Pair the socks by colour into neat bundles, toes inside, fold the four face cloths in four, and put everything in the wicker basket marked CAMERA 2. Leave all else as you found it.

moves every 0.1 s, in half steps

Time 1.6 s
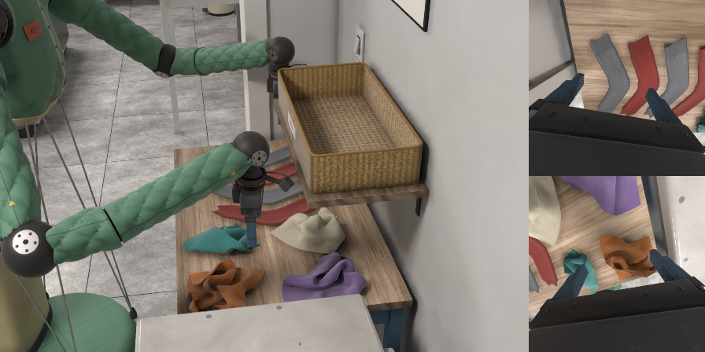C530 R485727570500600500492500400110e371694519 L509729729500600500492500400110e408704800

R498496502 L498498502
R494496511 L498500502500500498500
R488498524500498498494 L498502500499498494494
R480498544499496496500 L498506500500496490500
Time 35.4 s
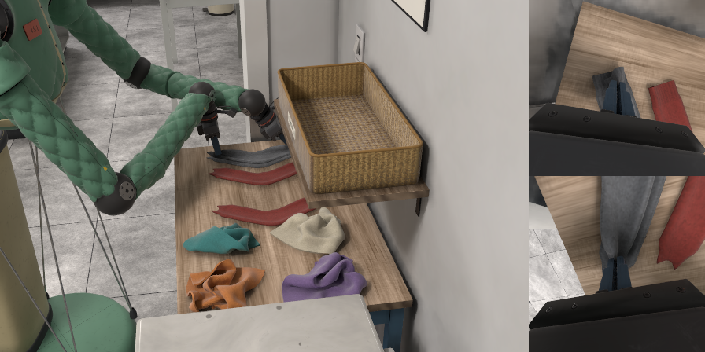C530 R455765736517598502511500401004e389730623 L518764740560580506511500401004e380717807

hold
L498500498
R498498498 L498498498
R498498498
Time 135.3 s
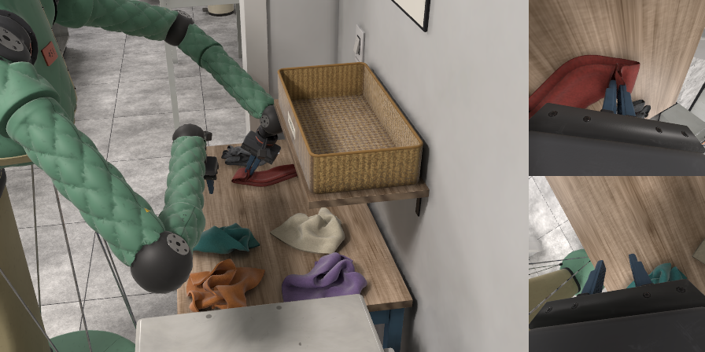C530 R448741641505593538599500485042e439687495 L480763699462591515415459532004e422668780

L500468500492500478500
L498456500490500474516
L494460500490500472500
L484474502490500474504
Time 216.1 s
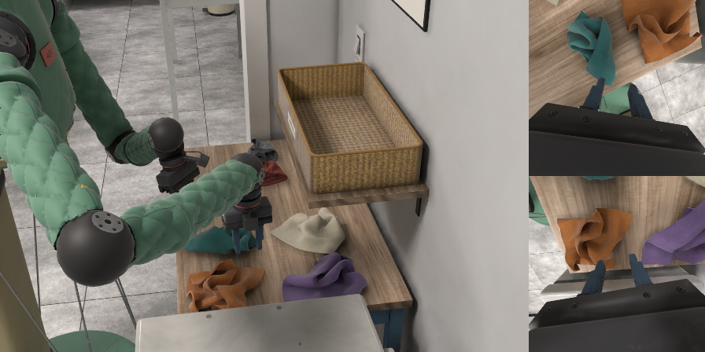C530 R481737564499600503597500524042e423648456 L443735603519598488446500416042e381740709

R502502468496494498500 L504522422498490496500
R500502474496496498500 L504518438498492498500
R498502482 L502514454498494498500
R498498492498498500500 L500506478
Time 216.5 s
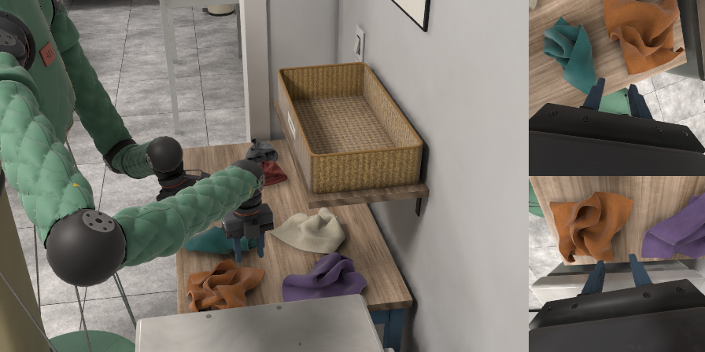C530 R481738558500600501596500527042e420645454 L444740589521597489452501412042e381741697

hold
hold
L498496502
hold
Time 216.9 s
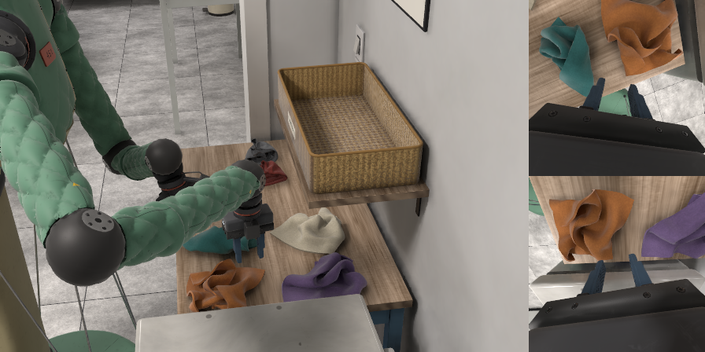C530 R481738557500600500596500528042e420645454 L444740588521597489452500412042e381741696

hold
L498498502
hold
R498498504
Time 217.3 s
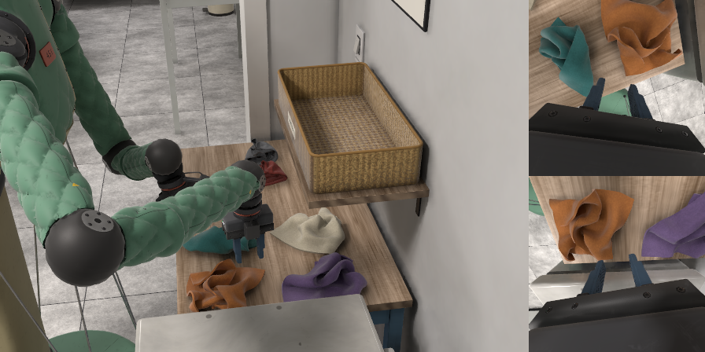C530 R481738557500600500596500528042e420645454 L444740588521597489452500412042e381741696

hold
hold
hold
R498496498 L502498502500506500500
R498496494500502500500 L508498502500512502497
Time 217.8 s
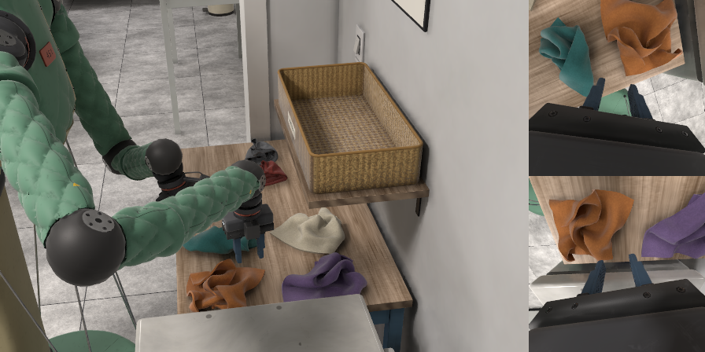C530 R481738557500600500596500528042e420645454 L444740588521597488450500413042e382741697

R498498490500506502500 L514498504500520502500
R498500488500506502500 L518498504502526500500
R498500488500506502500 L522500502502528500500
R498502488498506502500 L522500502500530502500
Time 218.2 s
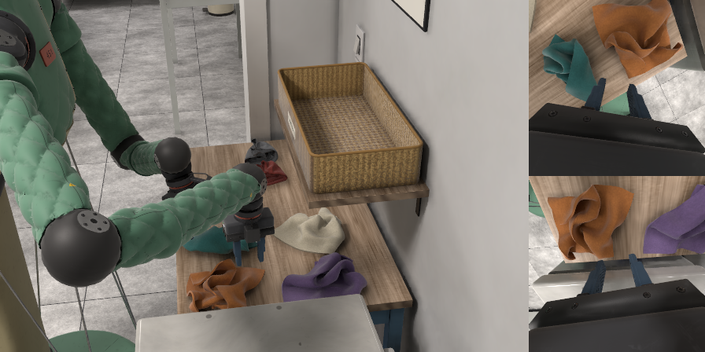C530 R481738555499600500597501524042e419644453 L448741588518597486436501423039e388738700

R496502488498506502500 L524500502500530502500
R496504488500506502497 L526500500502528502500
R496504490500508500500 L526502500502528500500
R496506490500508500500 L528502498500530500500
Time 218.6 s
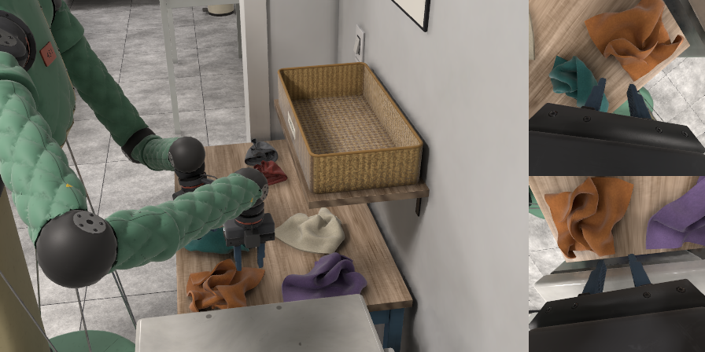C530 R481740552497600500598503519039e417644452 L454742588514598484421501439039e396735703

R494506492500506502500 L530502500500530502500
R494506494500506502500 L530502500502528502500
R494508496498506502500 L532504500502528500500
R494510494498506502500 L534506498500530500500
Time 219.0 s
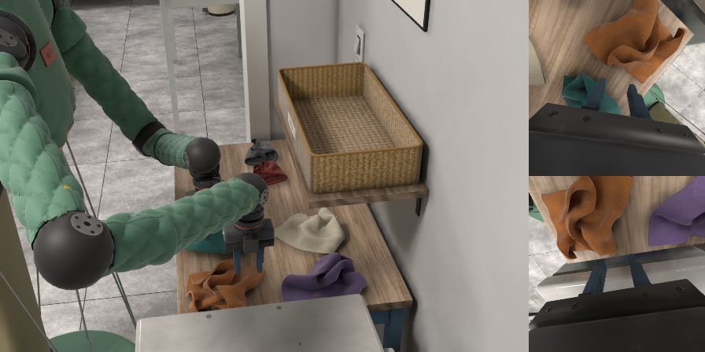C530 R480742550496600500599504514039e416645452 L461743588509598482410501457039e405730705

R492510496500506502500 L534506498500528502500
R492510496 L536506496502528502500
R492516496500502500500 L540512492502528502500
R490522498 L548518488502526504500
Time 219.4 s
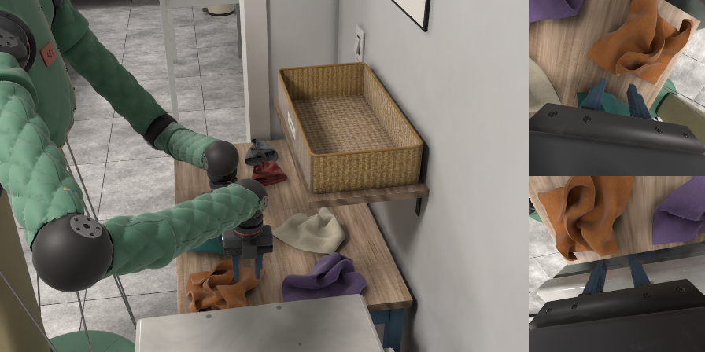C530 R479745549495600500599505511039e415646451 L470745586503598482402499478039e414725705

R488528500 L554526484500526504500
R488530498 L556530482500526504500
R488534498 L552534484502528502500
R490532500 L540532486502526502500
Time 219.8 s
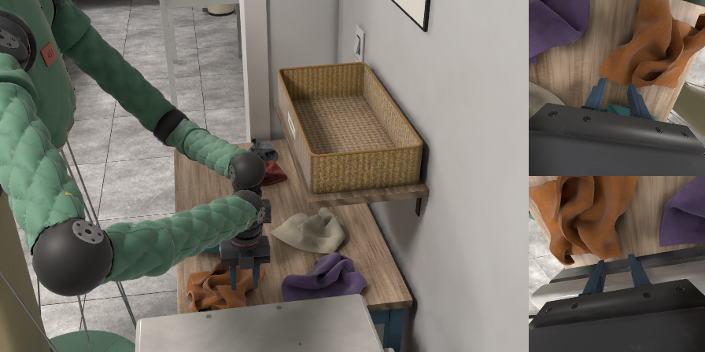C530 R477752548495600500599505511039e415648452 L482753583497599484400496497039e422719701

R492532502 L528530490500522502500
R494528502e512512510 L516528494500516502500
R496526502 L506526498
R498524502 L502524498500502500500
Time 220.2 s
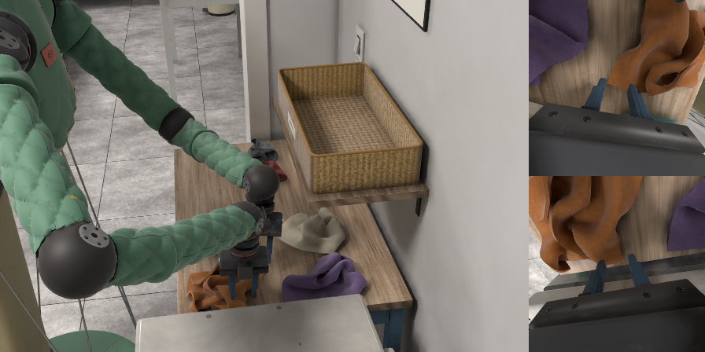C530 R477759548495600500599505511039e416650453 L486759581493599485401494509039e426717698

R496526500 L500524498
R498522500 L500524498
R498522502 L500524500
R498522502 L500522500
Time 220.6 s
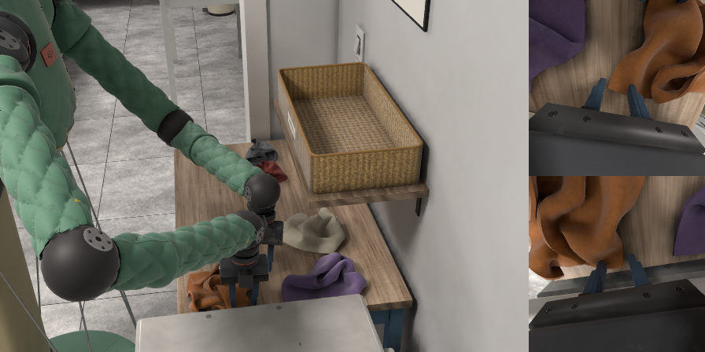C530 R476765548495600500599505511039e417653454 L487765580493599485401494510039e425718696

R498516502 L500516500
R498512502 L498510502
L498504502
R498504500500500500497
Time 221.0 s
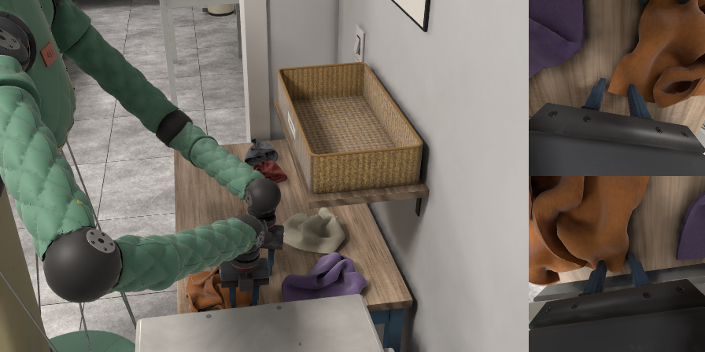C530 R476767548494600500599506512039e417654455 L487768580493599485401494510039e424719696

R498506500500502498496
R498506500498502498508
hold
R498504502
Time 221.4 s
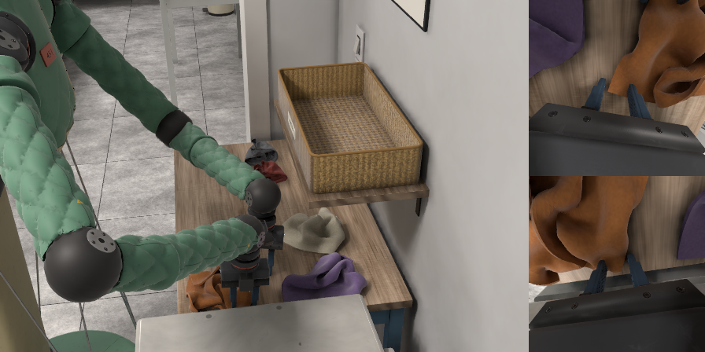C530 R477768548494600500599506511038e417655455 L487768580493599485401494510039e424719696

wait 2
R498502500
R498498500500500498495 L498500500500500498494
R496498502 L496500500500500500500
R494498500500500500490 L494500502500500502490
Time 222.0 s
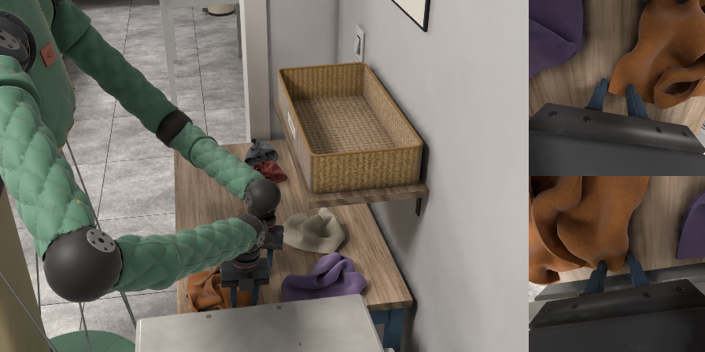C530 R476767548494600500599506511033e417654455 L487768580493599485401494510033e424719696

R490498500500500502500 L492500502
R490500500500500502490 L490500502500500502492
R488500500498500504500 L486500504500502506500
R488498500498500506493 L486502504500500506493
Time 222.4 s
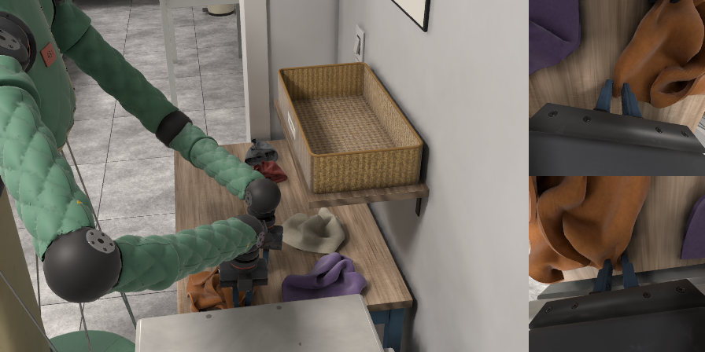C530 R475767548492600499599508511017e417654455 L485768580490598485401491510018e424719696

R488500500 L488502502500500504500
R488500500500500500495 L488502502500500502496
R488500500500500500500 L488502502
R490500500 L490502502
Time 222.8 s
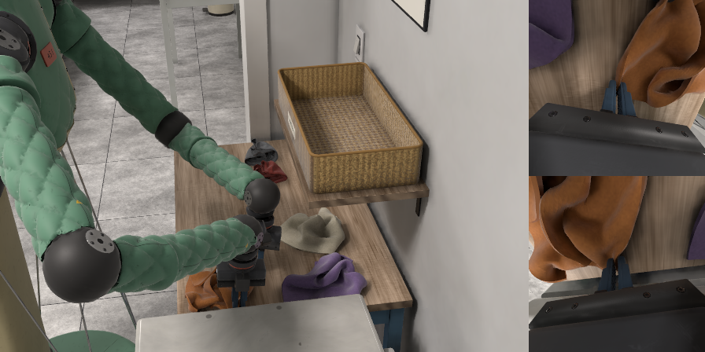C530 R473767548490599499599510511006e417654455 L484768580488598485401489510005e423719696

hold
hold
hold
R498498500
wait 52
R496492500500500498500 L494494504500498498500
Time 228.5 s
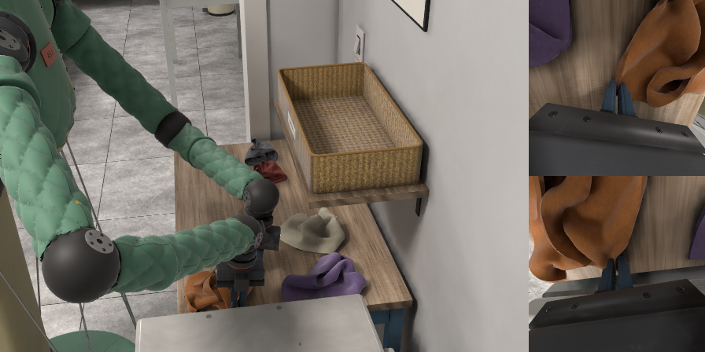C530 R473767548490599499599510511006e417654455 L483768580488598485401489510005e423720696

R496482500502500496500 L492484504500494496500
R496468502502500494500 L490470506500490494500
R494458504504500494500 L490456508498486494500
R494454502504500494500 L488452512498484494500
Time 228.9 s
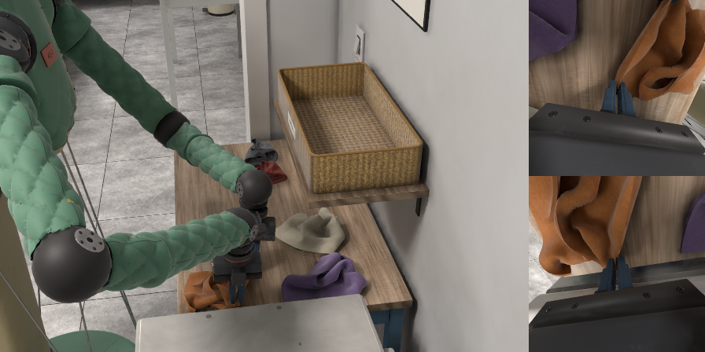C530 R472761548494600502599506511006e414651452 L482761582493598484400493501005e422720699

R494454504504500494500 L486452514498486492500
R496452504504500494500e492476488 L486450514500486492500
R496448504504502494500 L486448514500486494500
R498446504504502494500 L486446516498488494500
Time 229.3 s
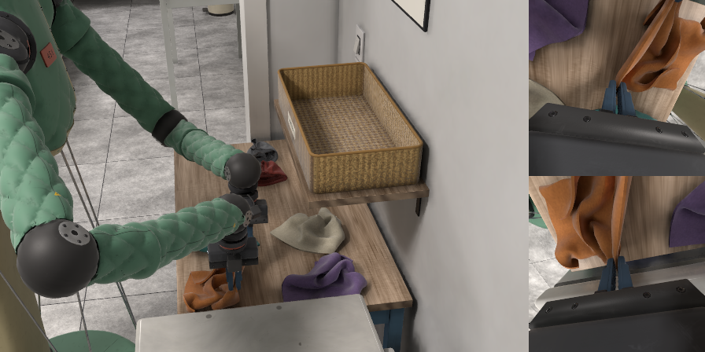C530 R472751549498600505599501511006e411646449 L479751584500598483400499491005e420721702

R496446504504500496500 L484444518498492496500
R494440504506500498500 L480440520498496498500
R494436504506500500500 L478436520498500500500
R496430506506500502500 L476432524498500500500
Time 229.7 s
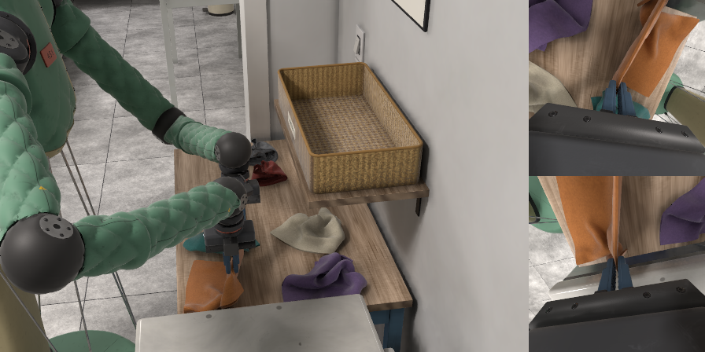C530 R471738550500600510599499511006e407641446 L475738587502598480401500489005e420721706

R496430508506500502500 L476432526498500500500
R494432508504500502500 L476432528498500500500
R496430506504500500500 L476430530498500500500e524476526
R496430508504500500500 L478430534498500500500e546450548
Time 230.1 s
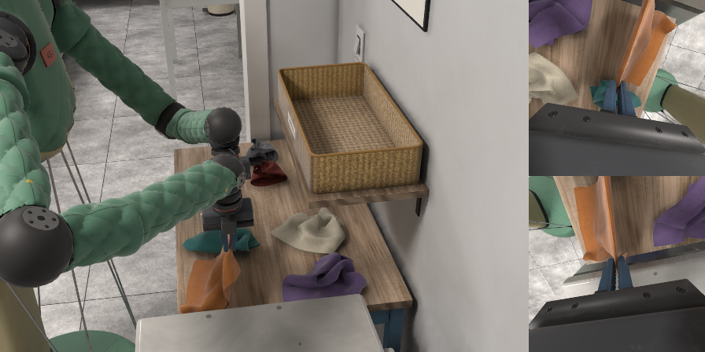C530 R470724552499599515599499511006e404636444 L470724592503597477401500489005e421719711

R496430510504500502500 L480432536498500500500e558434560
R496436512504500502500 L482438538498500500500e550440554
R496440514506500502500 L484440542e548440554
R494442520506500500500 L484444544500500502500e534450546
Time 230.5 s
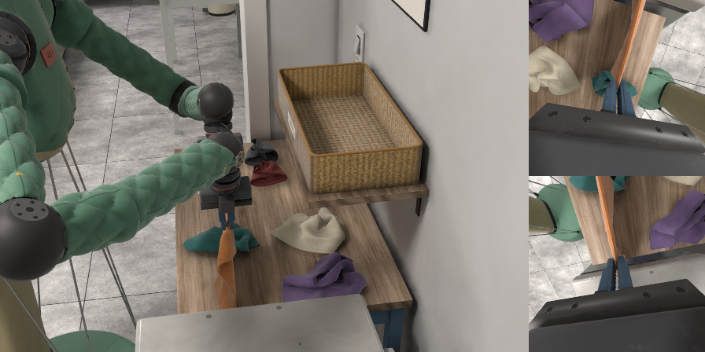C530 R470711556498598520599500511006e402632442 L466711599504597475401501488004e431707723

R492442528506500500500 L484442546498502502500e532446550
R492444536506500502500 L484444550e528442558
R492446546506500502500 L486446554498500500495e518452552
R492448554506500500500 L488448556
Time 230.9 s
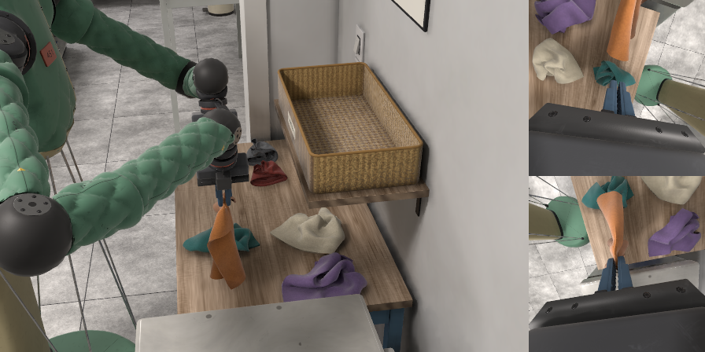C530 R468700564497597524599500511006e405630443 L463700609503596474401500489000e435696736

R490452554506500500500 L488452554
R492458544506500500500 L490462544e508464542
R494478524 L494478524498500500500e508468530
hold
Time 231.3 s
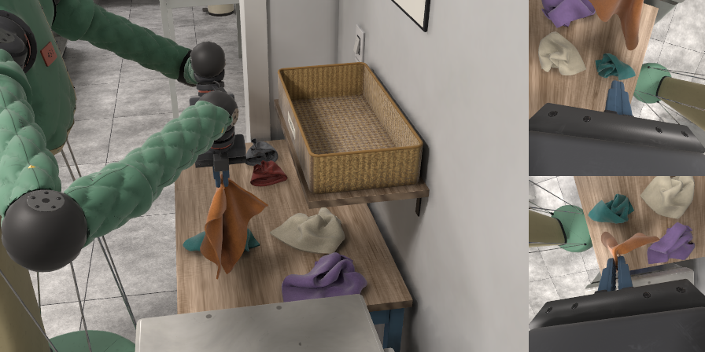C530 R467694571498596527599499511006e409631445 L462694617504596473401500489000e436690744

hold
hold
R498496502
L498496504
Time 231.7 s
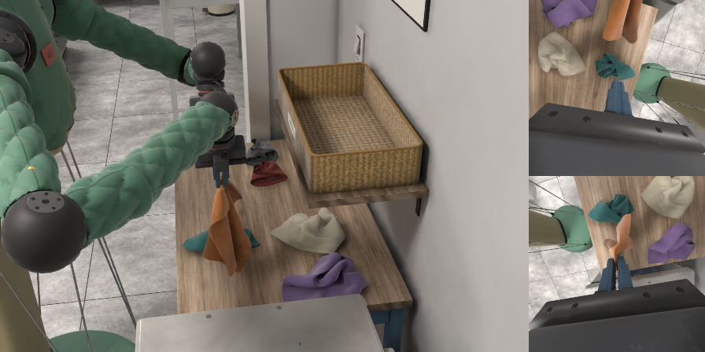C530 R467694571498596527599499511006e409631445 L462694616503596473401500489000e436690745

hold
hold
hold
hold
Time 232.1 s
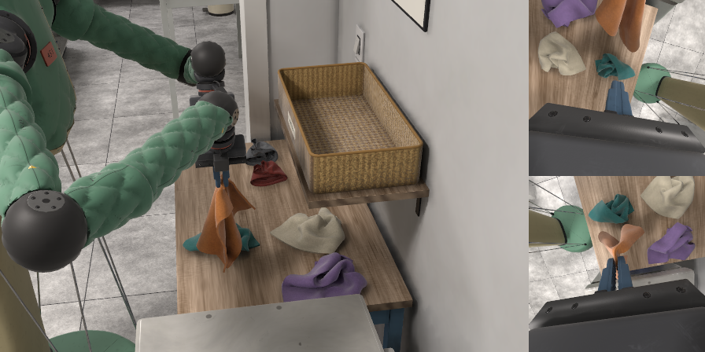C530 R468694571498596527599499511006e409631445 L462694617503596473401500489000e436690745

hold
hold
hold
hold
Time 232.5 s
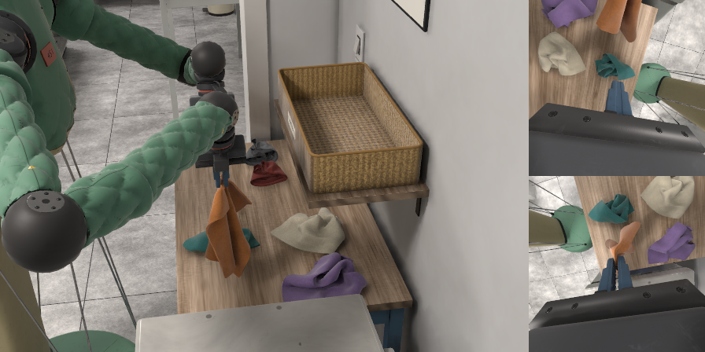C530 R467694571497596527599499511006e409631445 L462694617503596473401500489000e436690745

hold
hold
hold
hold
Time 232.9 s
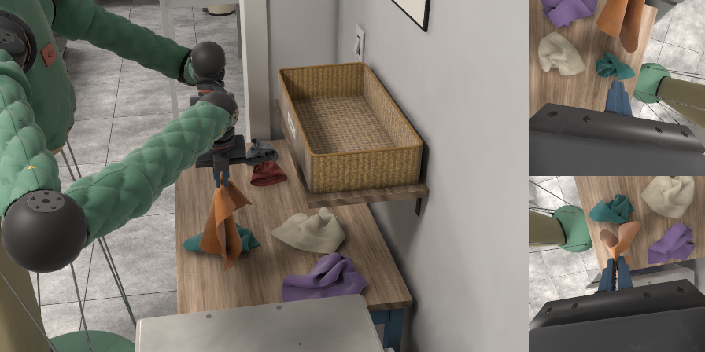C530 R467694571497596527599499511006e409631445 L462694617503596473401500489000e436690745

hold
hold
hold
hold
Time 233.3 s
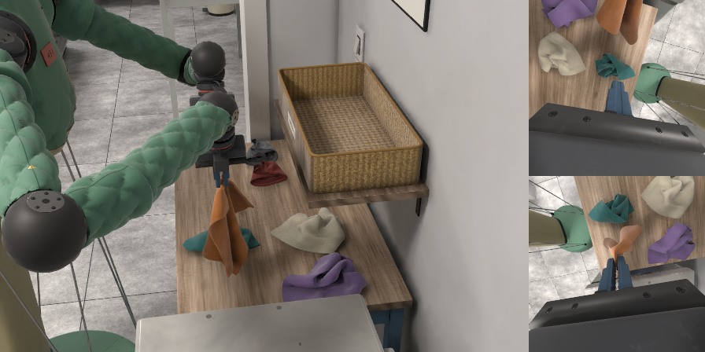C530 R467694571497596527599499511006e409631445 L462694617503596473401500489000e436690745

hold
hold
hold
hold
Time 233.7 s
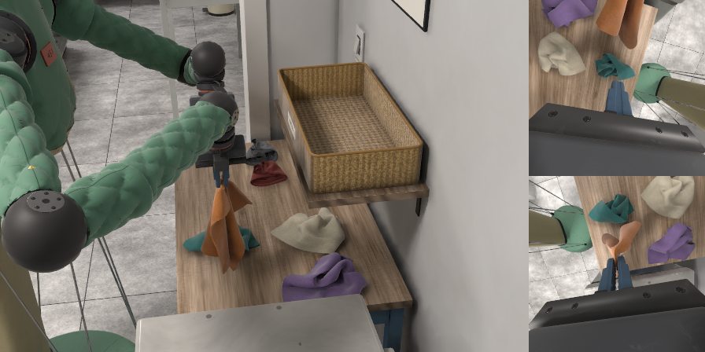C530 R467694571497596527599499511006e409631445 L462694617503596473401500489000e436690745

hold
hold
hold
hold
